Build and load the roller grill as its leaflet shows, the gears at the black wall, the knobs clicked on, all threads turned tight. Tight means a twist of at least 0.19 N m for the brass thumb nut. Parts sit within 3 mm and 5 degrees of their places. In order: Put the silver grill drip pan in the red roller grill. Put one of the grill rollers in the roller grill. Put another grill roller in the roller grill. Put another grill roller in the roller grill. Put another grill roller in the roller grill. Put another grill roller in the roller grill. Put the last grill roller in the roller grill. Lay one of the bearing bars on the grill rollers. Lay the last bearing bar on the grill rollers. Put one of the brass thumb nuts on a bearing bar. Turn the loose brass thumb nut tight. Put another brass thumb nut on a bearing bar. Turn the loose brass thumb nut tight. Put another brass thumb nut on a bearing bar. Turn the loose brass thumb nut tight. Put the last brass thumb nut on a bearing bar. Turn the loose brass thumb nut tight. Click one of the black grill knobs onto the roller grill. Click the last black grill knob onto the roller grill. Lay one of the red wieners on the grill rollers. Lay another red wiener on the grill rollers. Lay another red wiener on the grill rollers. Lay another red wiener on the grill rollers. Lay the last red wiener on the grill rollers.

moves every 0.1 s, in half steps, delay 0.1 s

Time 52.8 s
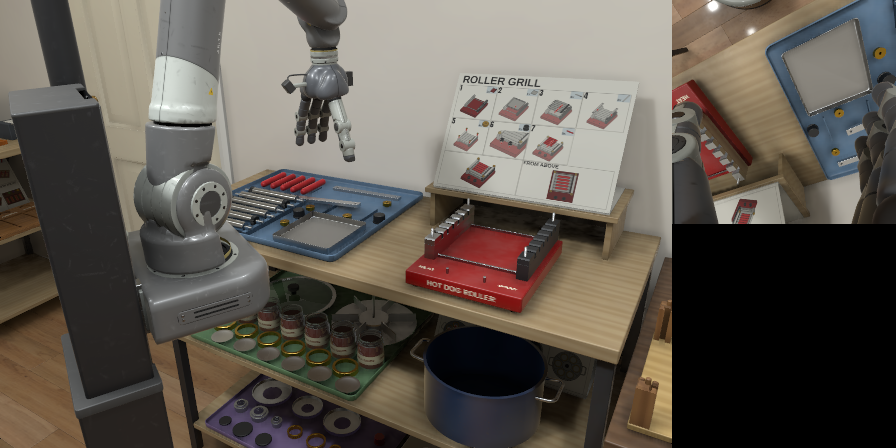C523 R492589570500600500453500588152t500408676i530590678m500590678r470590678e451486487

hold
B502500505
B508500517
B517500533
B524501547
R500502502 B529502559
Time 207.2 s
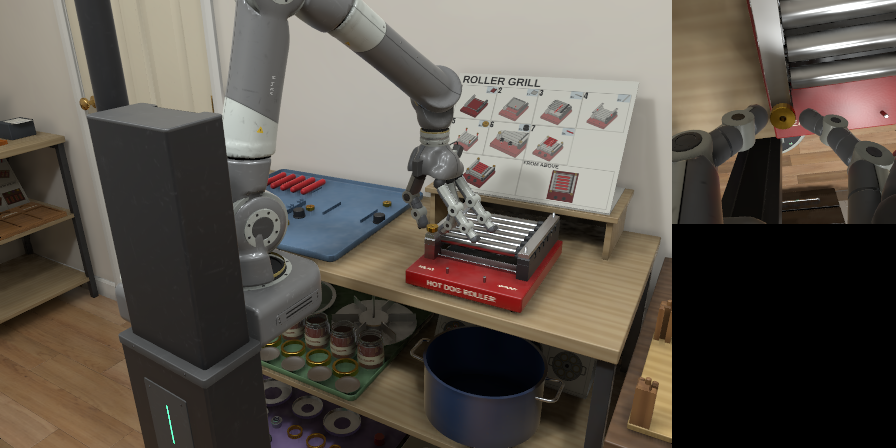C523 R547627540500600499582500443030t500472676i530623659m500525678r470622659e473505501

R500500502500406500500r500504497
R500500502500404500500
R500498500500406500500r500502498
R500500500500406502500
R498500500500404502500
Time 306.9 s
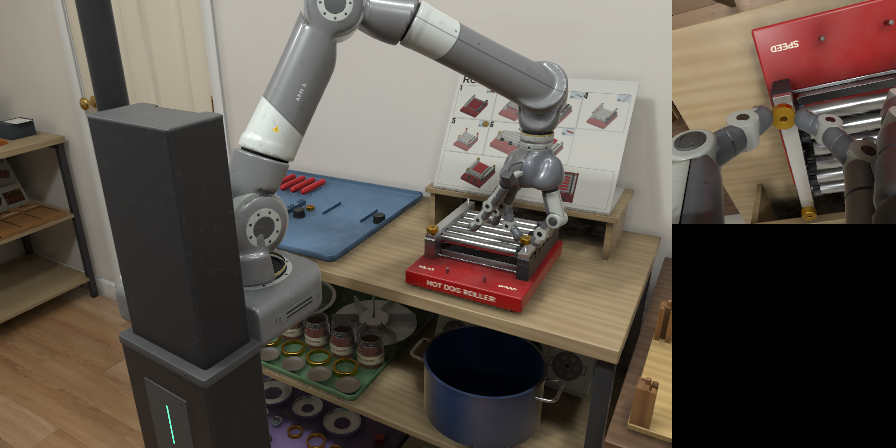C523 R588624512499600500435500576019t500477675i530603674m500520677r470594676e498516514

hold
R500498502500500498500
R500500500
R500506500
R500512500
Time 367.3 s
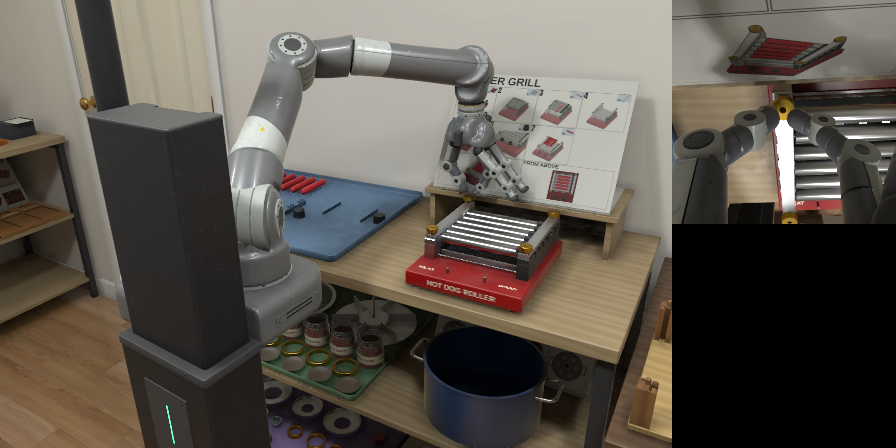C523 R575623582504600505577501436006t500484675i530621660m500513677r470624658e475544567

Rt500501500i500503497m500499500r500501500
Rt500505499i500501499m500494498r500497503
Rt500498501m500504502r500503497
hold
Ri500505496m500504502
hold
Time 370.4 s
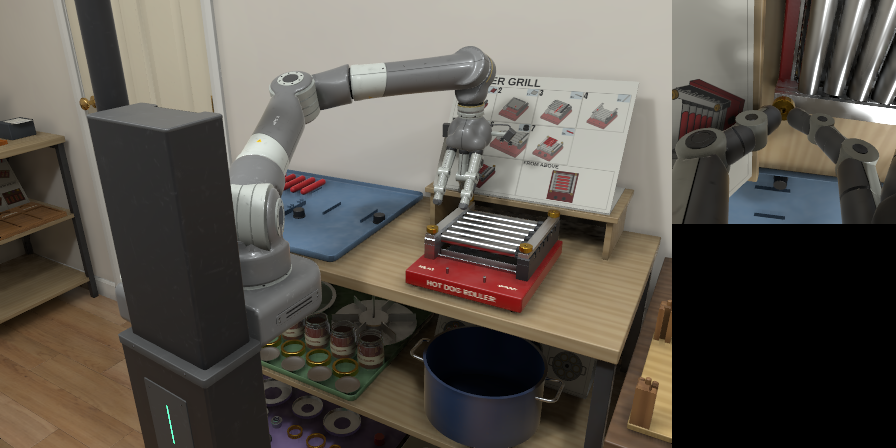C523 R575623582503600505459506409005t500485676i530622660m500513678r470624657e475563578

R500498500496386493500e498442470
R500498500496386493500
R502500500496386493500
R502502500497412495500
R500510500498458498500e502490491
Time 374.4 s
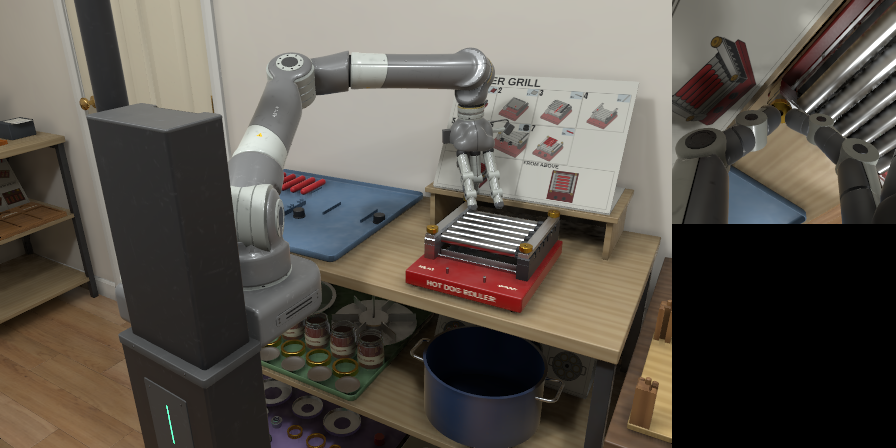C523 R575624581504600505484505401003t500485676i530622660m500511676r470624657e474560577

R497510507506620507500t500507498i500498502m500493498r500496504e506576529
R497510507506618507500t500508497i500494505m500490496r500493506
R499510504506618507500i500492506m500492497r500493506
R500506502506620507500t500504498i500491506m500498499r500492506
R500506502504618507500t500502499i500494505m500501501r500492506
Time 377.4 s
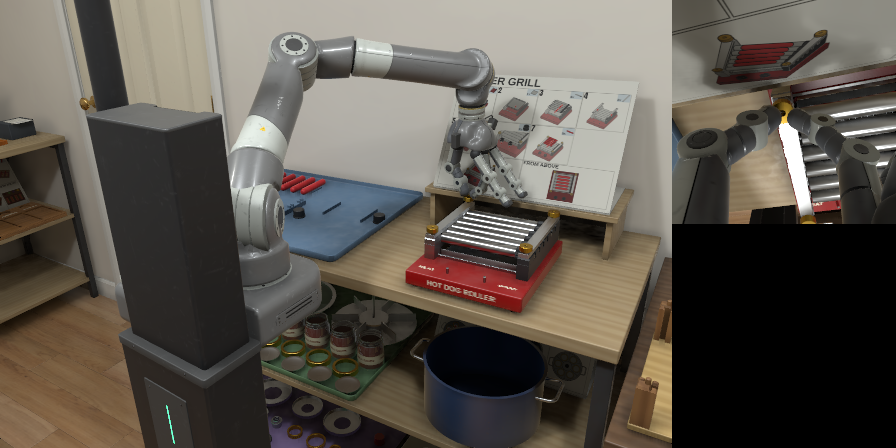C523 R575624582503600506558503419005t500485676i530622659m500513678r470622659e475545568

R498508500504620507500m500500501e494570540
R498508502504620507500e500570537
R498508502504618507500e501572533
R499508504504618507500
R499508504504618507500
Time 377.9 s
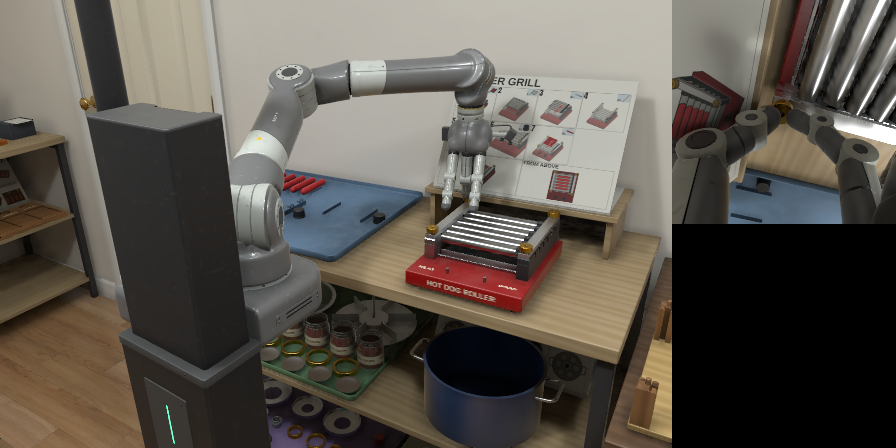C523 R575624581504600505453506412004t500485676i530622659m500512677r470622659e474563578

R499508506506618507500m500501502
R499508506506618507500m500501502e514576517
R501508506504618507500
R501504506503592505500
R501498504502546502500m500501501
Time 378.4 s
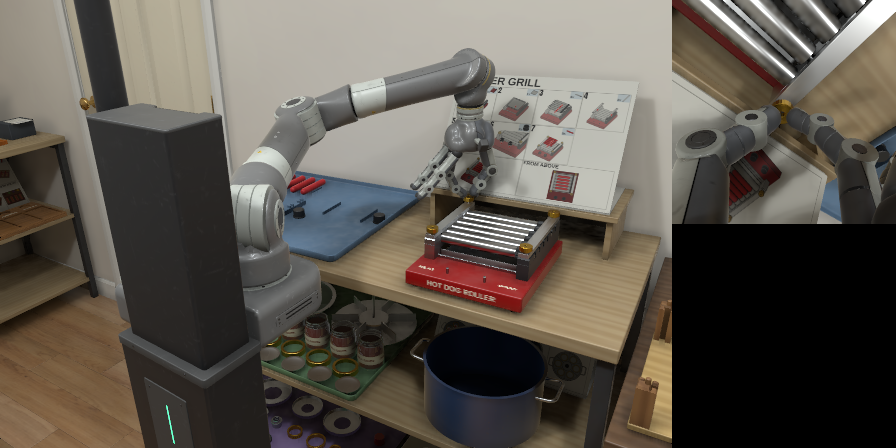C523 R574624581503600505400503504005t500485676i530622659m500513678r470622659e477581583

R502494502500486500500
R502496502499428496500
R500496500499394494500m500500499
R498498498496384493500
R500498498496384493500m500499499e486440484
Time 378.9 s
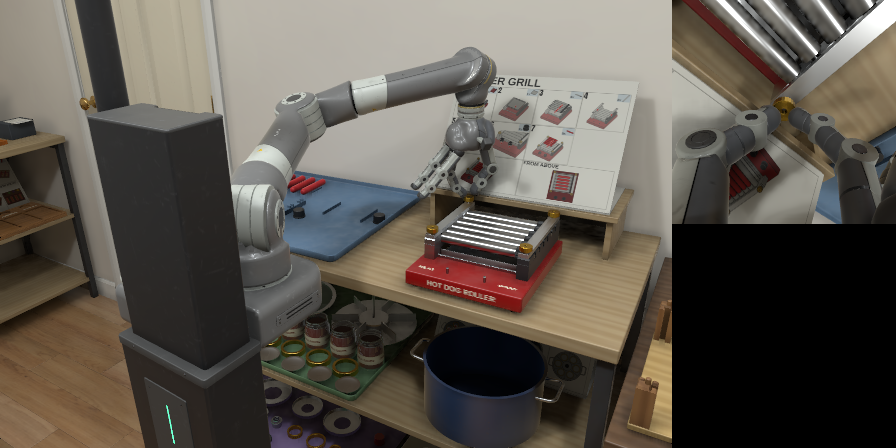C523 R575623582503600505403504476006t500485676i530622659m500514679r470622659e476575582

R502498500496384493500
R502500500496384493500
R500500500496384493500
R500498500496386493500
R502498500494386493500e503444467
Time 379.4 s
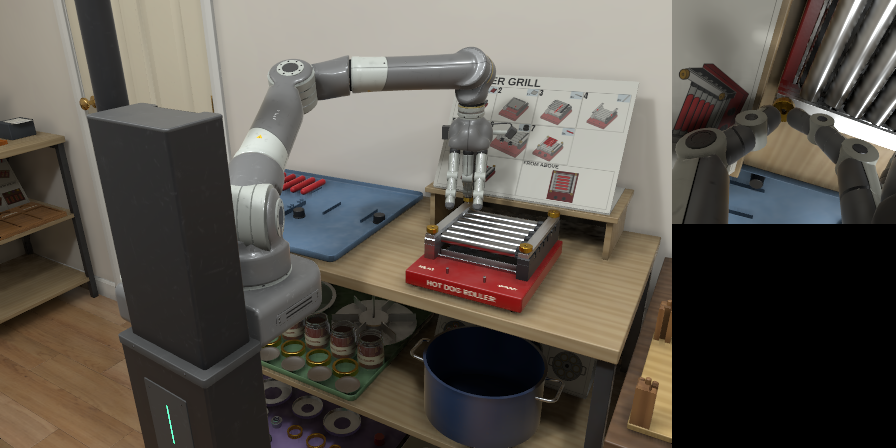C523 R575623582503600506491506401005t500485676i530622659m500513678r470622659e474553573

R502500500494386493500
R502500500497386495500
R500502500497412497500e508462472
R500510500499458496500
R498514502500518500500
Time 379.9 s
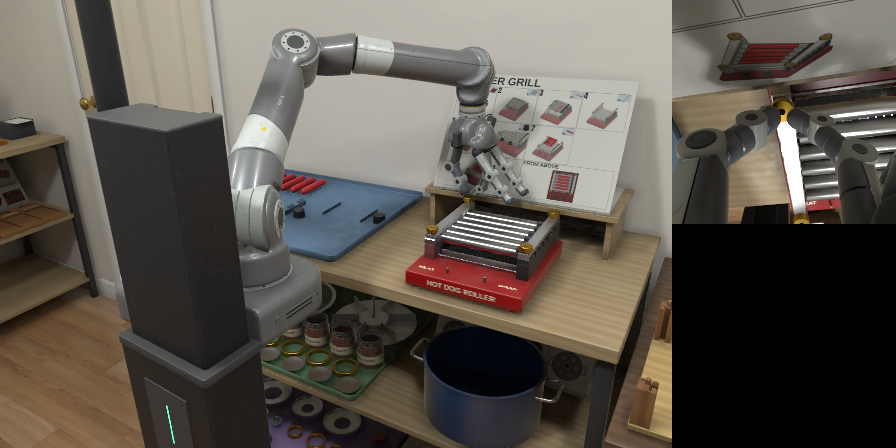C523 R575623581503600505574501433005t500485676i530622659m500513678r470622659e476542565

R498508500503574503500
R500510500503608505500e488556541
R498508500504620507500e491568545
R498508500504620507500e494570540
R497508503504618507500e497568535
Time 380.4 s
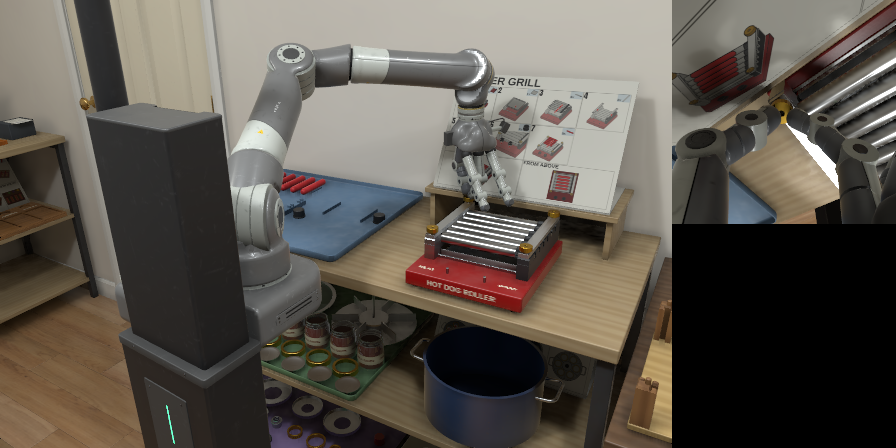C523 R575624581504600505518504402005t500485676i530622659m500513678r470622659e474552572

R497508505506618507500e501570533
R497508505506620507500e504572530
R497508505506620507500e507572525
R499508506504618507500e510570520
R499508506504618507500e514572517
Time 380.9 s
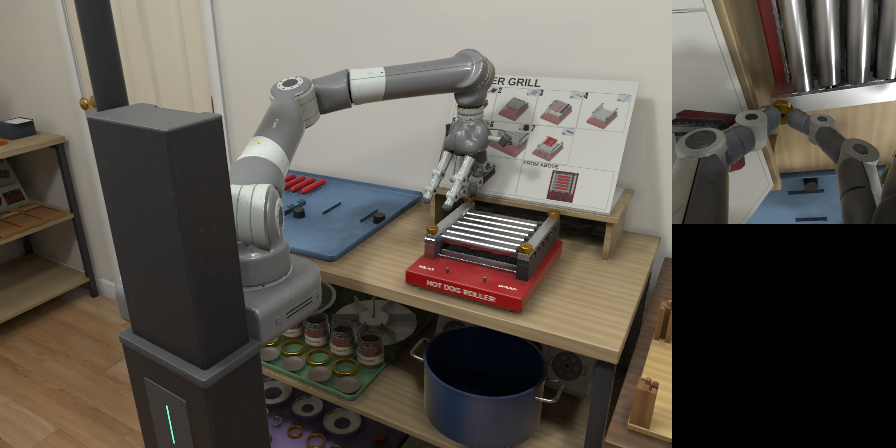C523 R575624581504600505419506442005t500485676i530622659m500513677r470622659e475570581

R501508506506618507500m500501501e517576515
R501504506505592505500e516556509
R501496506503544503500m500501501
R501494504500484500500m500500501
R500494498497428497500
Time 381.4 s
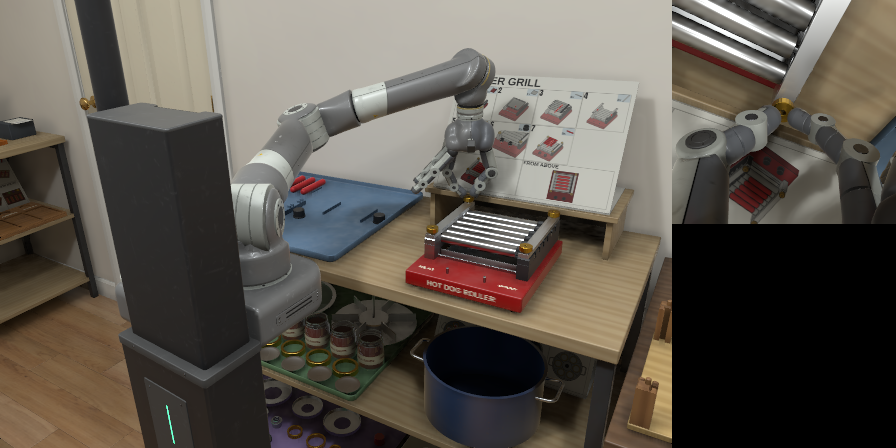C523 R575624582503600505403502523006t500485676i530622659m500514678r470622659e478583583

R500496498497394495500m500499500
R500498500496384493500
R500498500496384493500m500499499
R502498498497386495500e493436477
R502498498497386495500
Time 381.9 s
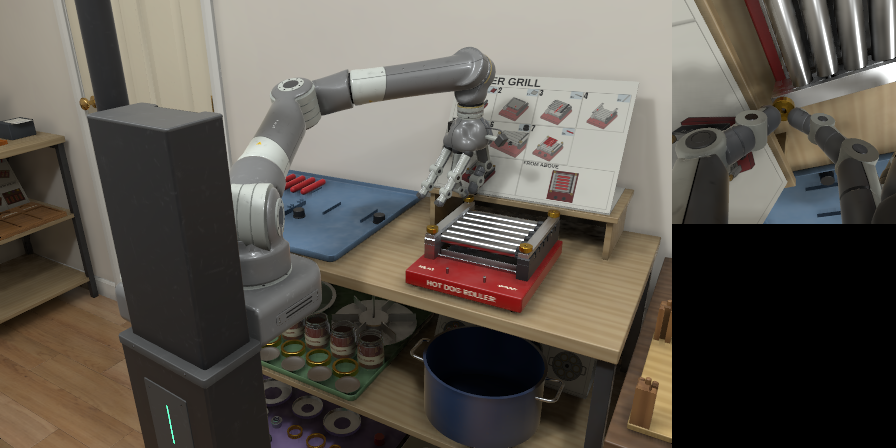C523 R575623582503600505423506436006t500485676i530622659m500514679r470622659e475567580

R502500500496384493500
R500498502496384493500e499438467
R500498500496386493500
R502500500496386493500e507444464
R502500500497384495500
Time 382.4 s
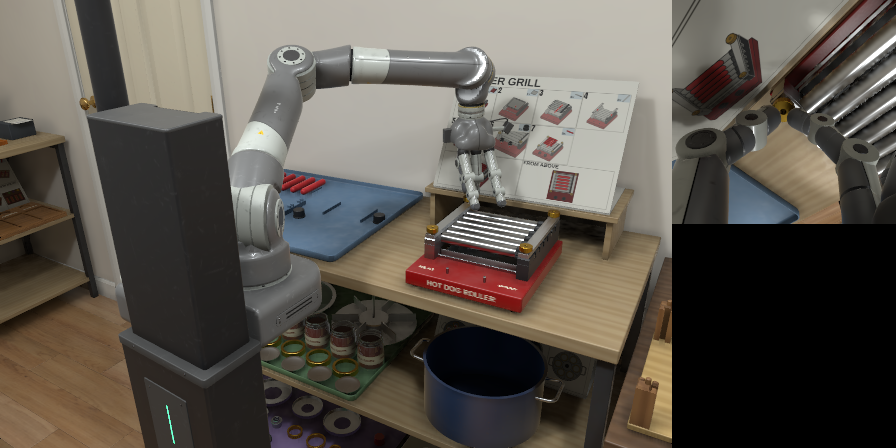C523 R575623582503600505524504403005t500485676i530622659m500513678r470622659e475549571

R500498500497410495500
R500498500499460496500
R498500500500492500500
hold
hold
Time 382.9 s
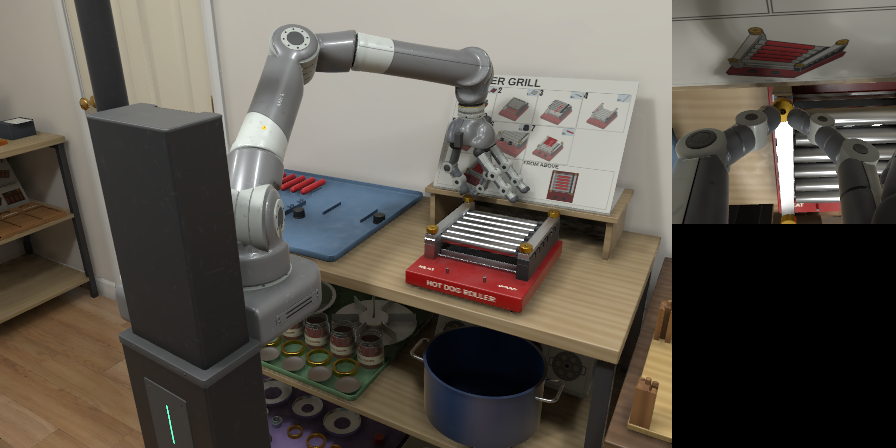C523 R575623582503600505577501436005t500485676i530622659m500513678r470622659e476540564

hold
R500508500
R498514500500508500500
R498512500500550502500e491532526
R496512501503594505500e488554541
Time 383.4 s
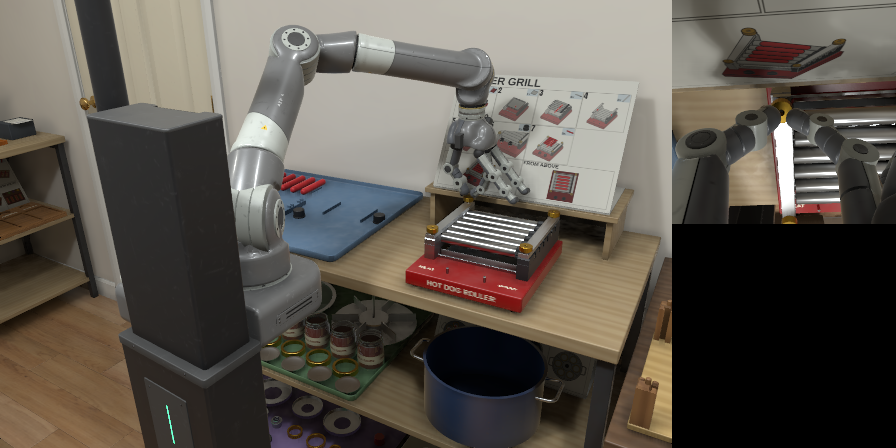C523 R576624581504600505572501430004t500485676i530622659m500512677r470622659e476543566

R494510501504614507500m500502502e489562543
R494510501504618507500e492564540
R497510503506618507500m500503503e496566538
R495510505506618507500e499568535
R495512505506618509500m500504503e503570532
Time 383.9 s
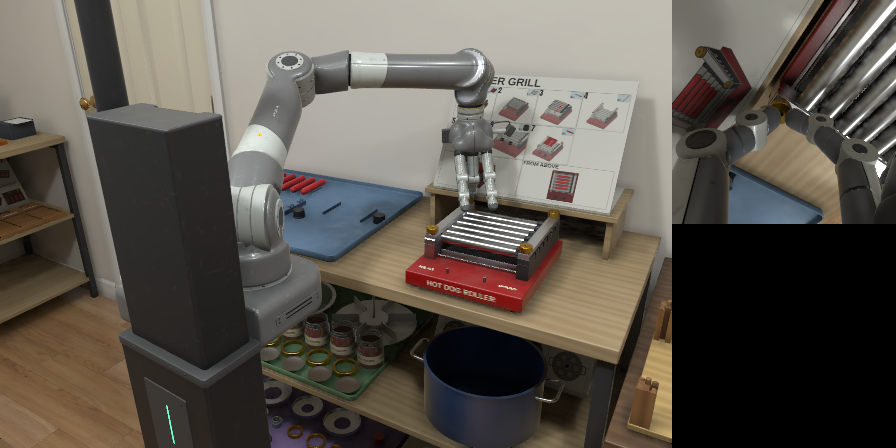C523 R575624581504600505484505401003t500485676i530622659m500511677r470622659e474556575

R497512507506618507500e506574529
R499512506506616507500m500505503e509572525
R498512509506616507500e512572520
R500512508506618507500m500505503e518574517
R500512508506610507500m500505503
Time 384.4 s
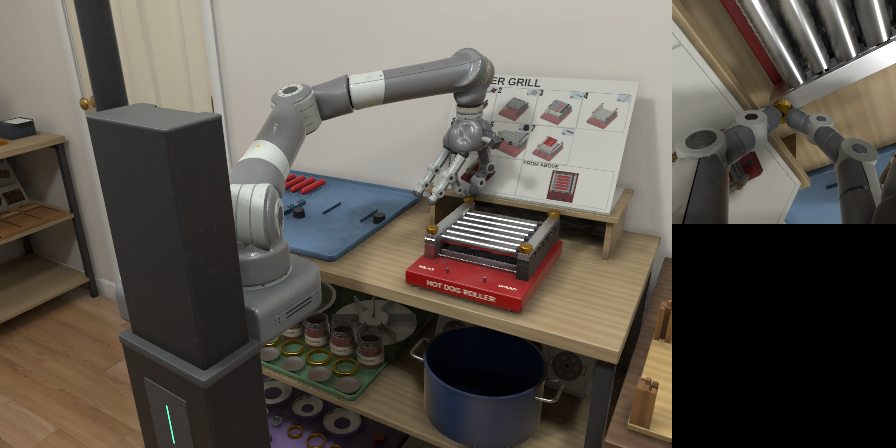C523 R574624581504600505404505472004t500485676i530622659m500512677r470622659e475574582

R501504506503566505500m500505503
R502498502500514502500
R500498502500454498500
R498500500499406496500
R500498498497386495500m500498499
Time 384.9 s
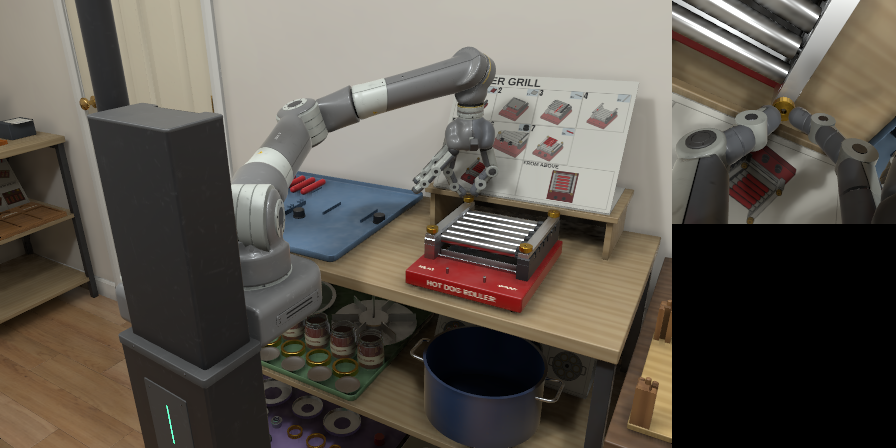C523 R575624582503600505400503508008t500485676i530622659m500516680r470622659e477579583

R502498498496384493500m500497498e486436483
R500498500496384493500
R500498500496384493500
R500498498496386493500m500499499e496438472
R500500500497386495500
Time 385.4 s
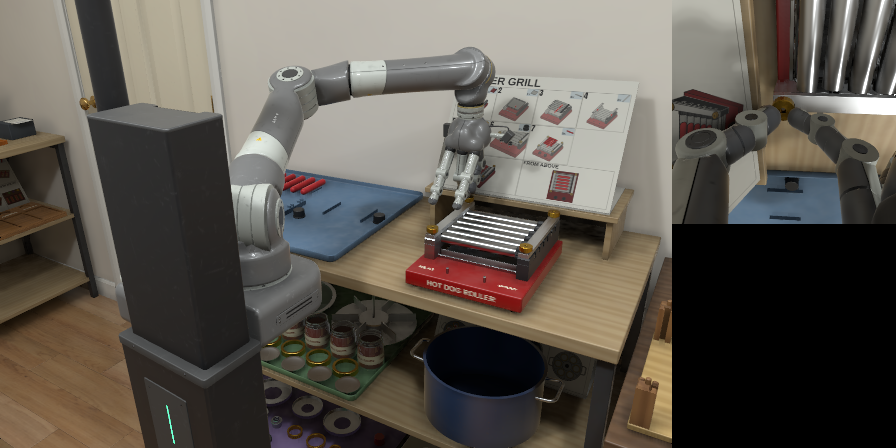C523 R575623582503600505449506414006t500485676i530622659m500514679r470622659e474560577

R502500500497384495500
R502498500496384493500e505442464
R502498500496386493500
R500500502497394495500
R500506500497434497500
